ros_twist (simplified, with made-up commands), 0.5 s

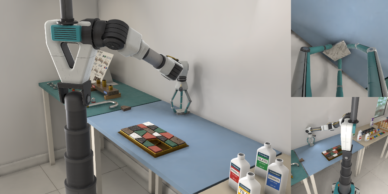R 649 -417 21, 0 0 -100, 42 91 0, 59, tips 0 -35 199, 31 18 199, -31 19 199. Base. Camera -1282 -682 752, 92 24 -31, 25 -97 0

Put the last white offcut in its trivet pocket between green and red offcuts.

twist: {linear: {x: -0.010, y: 0.000, z: 0.056}, angular: {x: 0.00, y: 0.00, z: 0.00}}
gripper: {position: 0.043}
thumb: {thumb_x: 0.000, thumb_y: 0.000, thumb_z: 0.000}
index: {index_x: 0.000, index_y: 0.002, index_z: 0.002}
middle: {middle_x: 0.001, middle_y: -0.002, middle_z: -0.001}
cmd_vel: {linear: {x: 0.000, y: 0.000}, angular: {z: 0.000}}
